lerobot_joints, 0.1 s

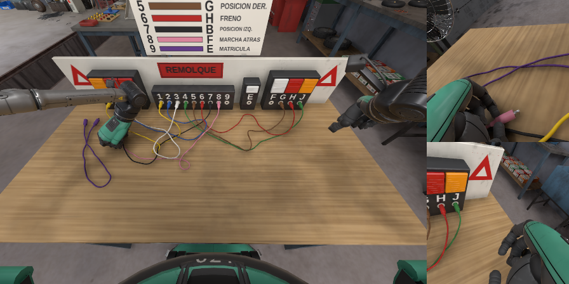R joints 103 92 -97 136 -129 80 -78, 436 -349 138, 20 16 -97, 64 -77 0, 13, tips 17 27 106, 17 67 108, 6 44 74, -10 40 66, -21 39 59. L joints 98 45 -115 86 -100 104 5, 479 357 1, 16 21 -97, 75 -66 -1, 0, tips 18 -35 106, 19 -57 108, 6 -43 65, -10 -40 59, -21 -40 53. Torso joints 256. Base. Head 0 46. Camera 128 0 452, 61 0 -79, 0 -100 0
{"right_j1.pos": 103.0, "right_j2.pos": 92.4, "right_j3.pos": -97.2, "right_j4.pos": 135.8, "right_j5.pos": -129.4, "right_j6.pos": 80.0, "right_j7.pos": -77.8, "right_grip.pos": 14, "right_thumb_x.pos": 17.0, "right_thumb_y.pos": 27.2, "right_thumb_z.pos": 106.5, "right_index_x.pos": 17.2, "right_index_y.pos": 66.6, "right_index_z.pos": 108.3, "right_middle_x.pos": 6.2, "right_middle_y.pos": 43.6, "right_middle_z.pos": 74.0, "right_ring_x.pos": -9.6, "right_ring_y.pos": 39.9, "right_ring_z.pos": 65.9, "right_little_x.pos": -21.3, "right_little_y.pos": 39.0, "right_little_z.pos": 59.4, "left_j1.pos": 97.6, "left_j2.pos": 44.9, "left_j3.pos": -115.2, "left_j4.pos": 85.9, "left_j5.pos": -100.2, "left_j6.pos": 104.1, "left_j7.pos": 5.3, "left_grip.pos": 0, "left_thumb_x.pos": 18.1, "left_thumb_y.pos": -35.5, "left_thumb_z.pos": 106.1, "left_index_x.pos": 18.5, "left_index_y.pos": -56.7, "left_index_z.pos": 108.4, "left_middle_x.pos": 6.3, "left_middle_y.pos": -43.5, "left_middle_z.pos": 65.3, "left_ring_x.pos": -9.7, "left_ring_y.pos": -40.3, "left_ring_z.pos": 58.6, "left_little_x.pos": -21.5, "left_little_y.pos": -40.4, "left_little_z.pos": 53.1, "t1.pos": 256.3, "forward.pos": 0.0, "left.pos": 0.0, "turn_left.pos": 0.0, "pan.pos": 0.0, "tilt.pos": 45.8}

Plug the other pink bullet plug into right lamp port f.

{"right_j1.pos": 103.0, "right_j2.pos": 92.4, "right_j3.pos": -97.2, "right_j4.pos": 135.8, "right_j5.pos": -129.4, "right_j6.pos": 80.0, "right_j7.pos": -77.8, "right_grip.pos": 14, "right_thumb_x.pos": 16.7, "right_thumb_y.pos": 26.9, "right_thumb_z.pos": 106.5, "right_index_x.pos": 16.8, "right_index_y.pos": 66.5, "right_index_z.pos": 108.2, "right_middle_x.pos": 6.3, "right_middle_y.pos": 43.8, "right_middle_z.pos": 73.9, "right_ring_x.pos": -9.7, "right_ring_y.pos": 39.7, "right_ring_z.pos": 66.3, "right_little_x.pos": -20.8, "right_little_y.pos": 38.8, "right_little_z.pos": 59.1, "left_j1.pos": 99.0, "left_j2.pos": 45.5, "left_j3.pos": -114.6, "left_j4.pos": 87.3, "left_j5.pos": -99.7, "left_j6.pos": 105.7, "left_j7.pos": 5.4, "left_grip.pos": 0, "left_thumb_x.pos": 19.1, "left_thumb_y.pos": -45.5, "left_thumb_z.pos": 101.1, "left_index_x.pos": 20.5, "left_index_y.pos": -45.7, "left_index_z.pos": 102.4, "left_middle_x.pos": 6.3, "left_middle_y.pos": -43.5, "left_middle_z.pos": 63.2, "left_ring_x.pos": -9.8, "left_ring_y.pos": -41.1, "left_ring_z.pos": 56.9, "left_little_x.pos": -21.4, "left_little_y.pos": -41.1, "left_little_z.pos": 51.7, "t1.pos": 256.4, "forward.pos": 0.0, "left.pos": 0.0, "turn_left.pos": 0.0, "pan.pos": 0.0, "tilt.pos": 45.7}
